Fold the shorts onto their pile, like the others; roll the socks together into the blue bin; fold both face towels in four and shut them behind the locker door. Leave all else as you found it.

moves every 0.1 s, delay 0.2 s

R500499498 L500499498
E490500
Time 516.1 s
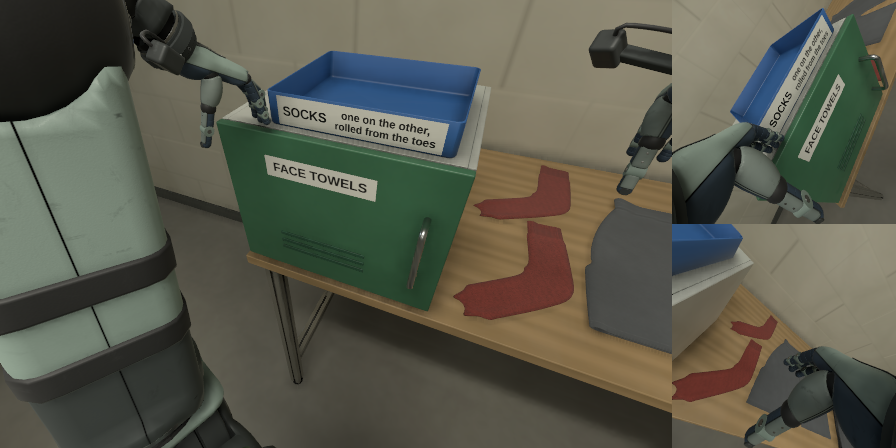C542 R578550322500600501567500575081t513490603i518589604m503590605r489590602e547522238 L461555354500600499433499426081t513510603i518411604m503411605r489410602e465508278 E542542

R500500498 E466501
E433501
E401502
E379502
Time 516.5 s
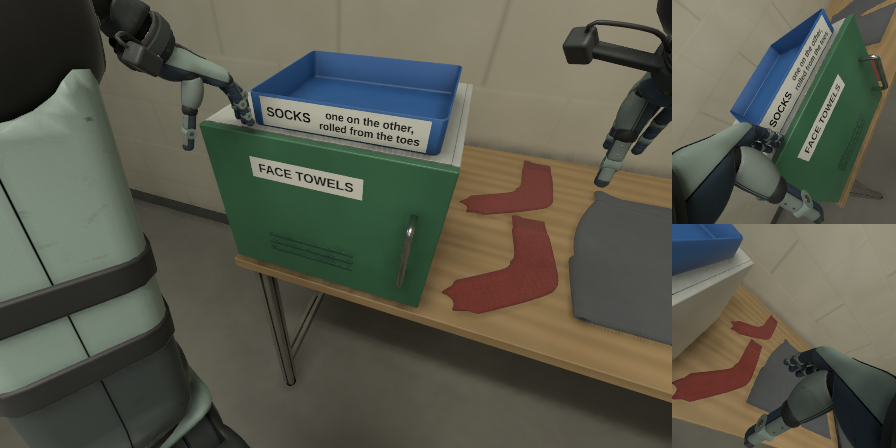C542 R571550328500600500561500579081t513490603i518589604m503590605r489590602e546522242 L451555351500600499439499421081t513510603i518411604m503411605r489410602e461507276 E537542

E373502
E384502
E411501
E446501
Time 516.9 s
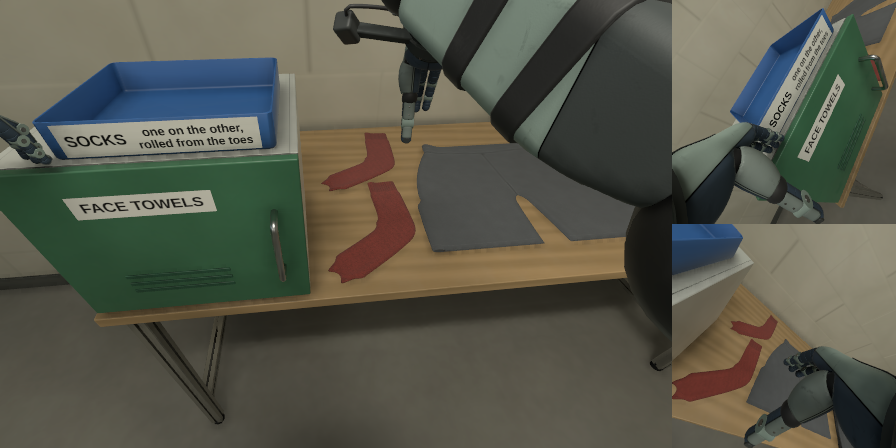C543 R512550352500600500515500599081t513490603i518589604m503590605r489590602e531522264 L396555314500600499484499401081t513510603i518411604m503411605r489410602e441507253 E509543

hold
hold
hold
hold
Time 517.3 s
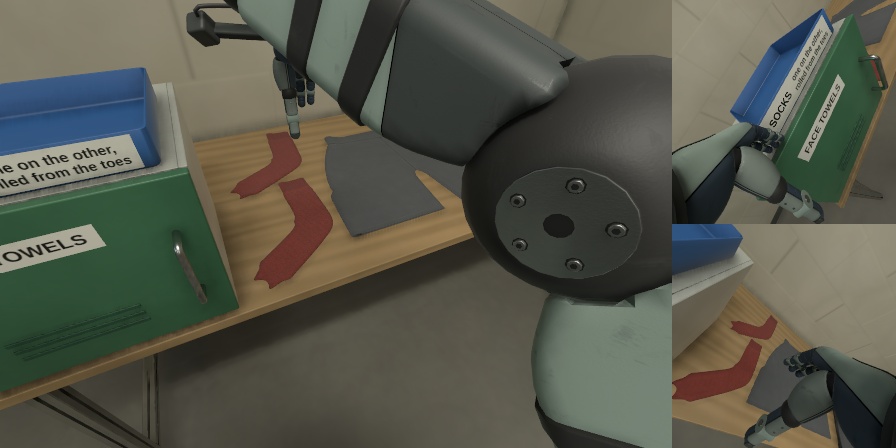C543 R481550352500600500491500600081t513490603i518589604m503590605r489590602e521522272 L378555287501600499509499400081t513510603i518411604m503411605r489410602e436507239 E495543

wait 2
E498499
E483495
E455489
E422481
E391473
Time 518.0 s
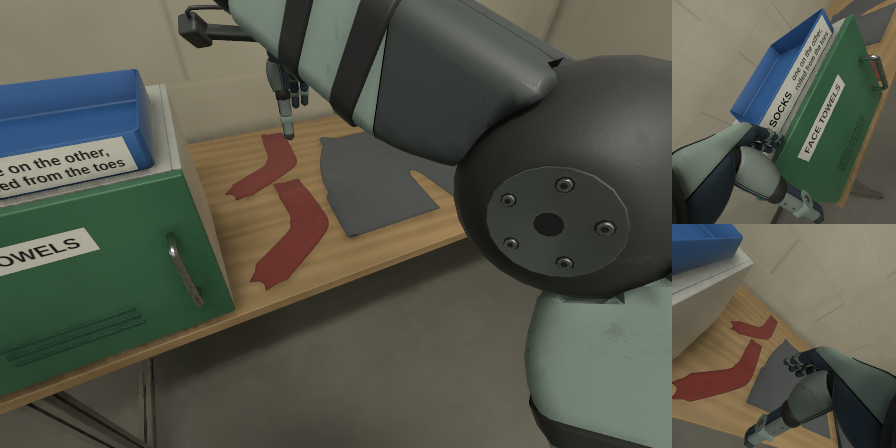C543 R478550352500600500488500599081t513490603i518589604m503590605r489590602e520522272 L377555285501600499511499401081t513510603i518411604m503411605r489410602e436507238 E493543

E367467
E354463
E353463
E364466
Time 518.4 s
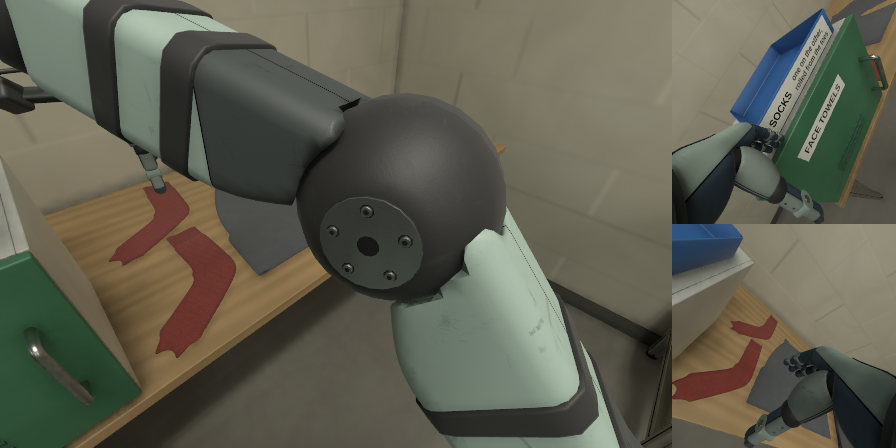C537 R430552334500600500450500587081t513490603i518589604m503590605r489590602e500524278 L363557232501600499550499413081t513510603i518411604m503411605r489410602e436510212 E470537

E385471
E415479
hold
hold
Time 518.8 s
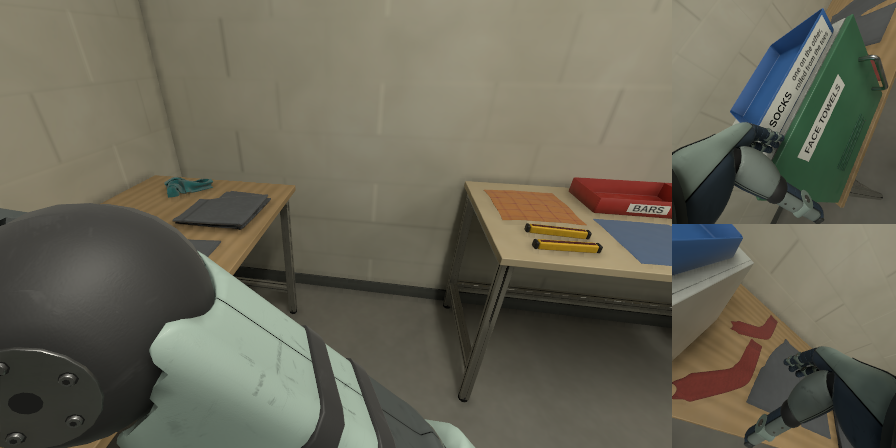C528 R380556277500600500410500543081t513490603i518589604m503590605r489590602e469528270 L382561155501600500590499456081t513510603i518411604m503411605r489410602e454514180 E435528

hold
hold
hold
hold
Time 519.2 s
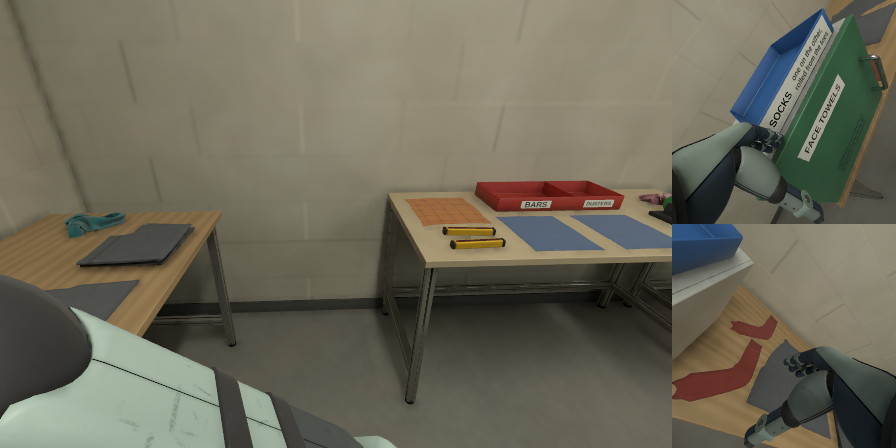C526 R373557257500600500404500527081t513490603i518589604m503590605r489590602e462529265 L396562137501600500596499472081t513510603i518411604m503411605r489410602e462515174 E426526

hold
E501500
E510500
E527500
E550500
E574500
E597500
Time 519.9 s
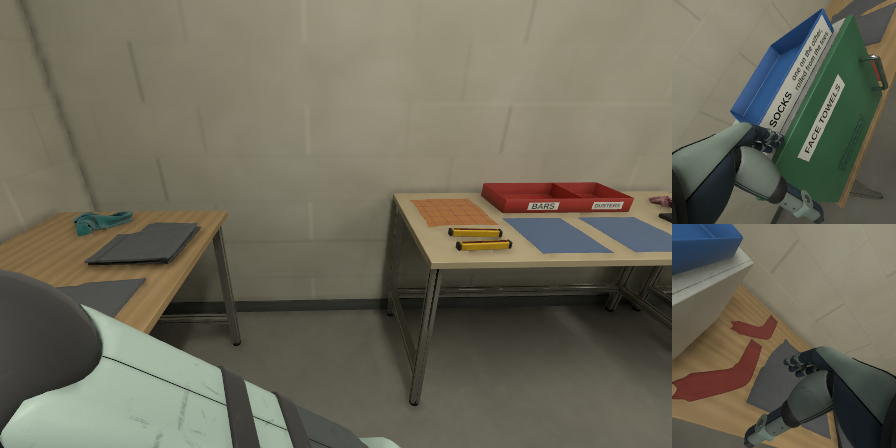C526 R374557261500600500405500531081t513490603i518589604m503590605r489590602e463529266 L392562141501600500595499469081t513510603i518411604m503411605r489410602e460515175 E428526

E618500
E637500
E653500
E665500
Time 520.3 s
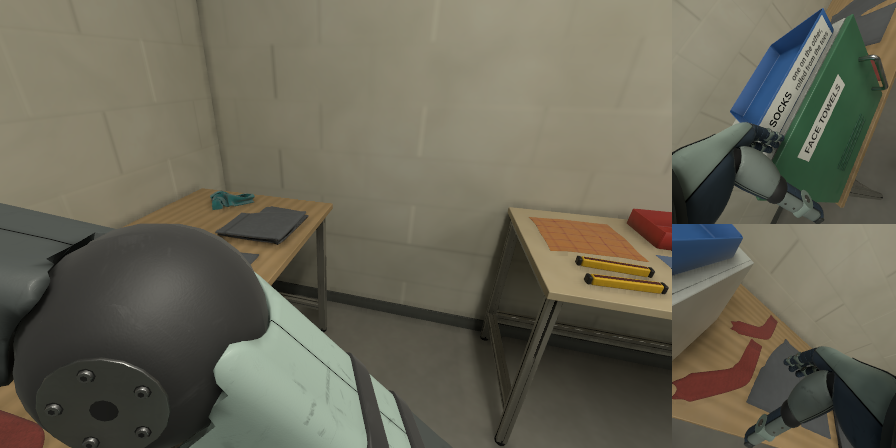C526 R396557304500600500423500564081t513490603i518589604m503590605r489590602e481529275 L369562185501600500577499436081t513510603i518411604m503411605r489410602e444515192 E449526

E675500
E680500
E682500
E681500
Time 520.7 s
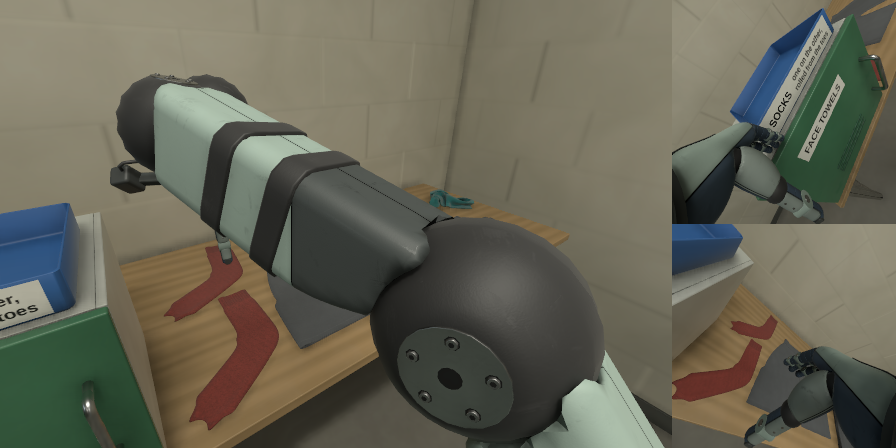C526 R470557349500600500482500598081t513490603i518589604m503590605r489590602e517529273 L373562275501600499518499402081t513510603i518411604m503411605r489410602e435515232 E489526

E675500
E666500
E653500
E636500
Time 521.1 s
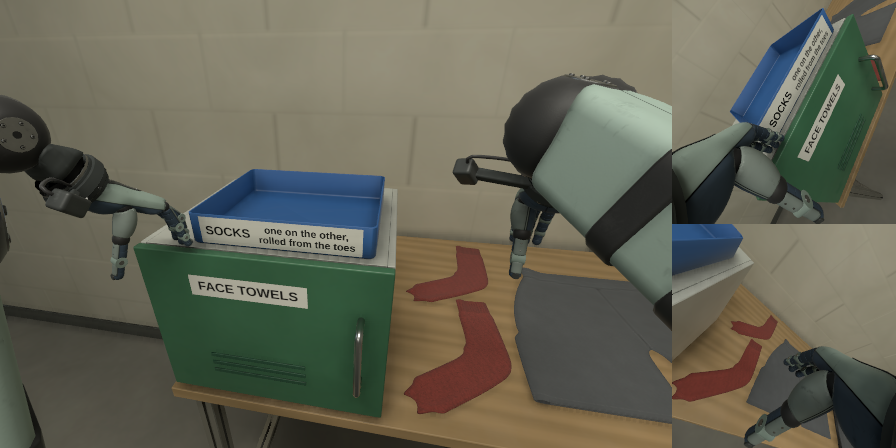C526 R565557331500600500557500582081t513490603i518589604m503590605r489590602e545529243 L445562347500600499443499418081t513510603i518411604m503411605r489410602e458515273 E534526

E617500
E596500
E573500
E548500
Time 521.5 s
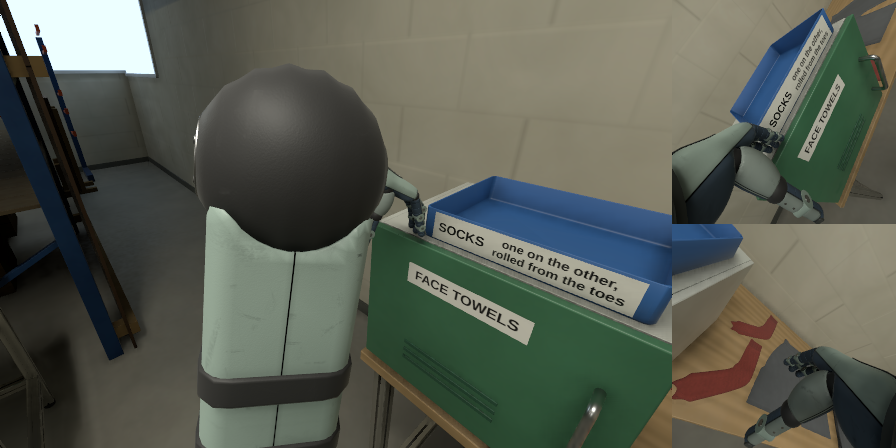C526 R614557270500600500594500534081t513490603i518589604m503590605r489590602e546529211 L526562354499600499406499467081t513510603i518411604m503411605r489410602e494515286 E570526

hold
hold
hold
hold
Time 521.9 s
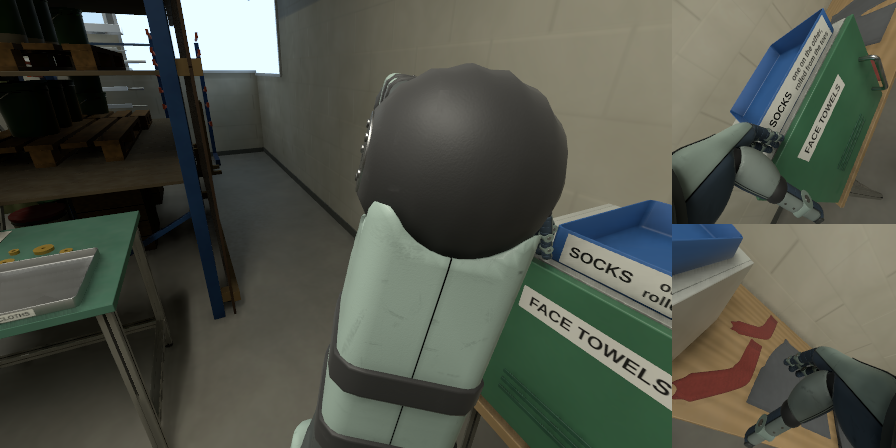C526 R622557238500600500600500508081t513490603i518589604m503590605r489590602e541529199 L558562341499600500400499492081t513510603i518411604m503411605r489410602e510515284 E585526

hold
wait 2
R499498499 L499498499
R499494498e501496501 L499494499e501495501
R498489498e501489500 L499489499e501489500
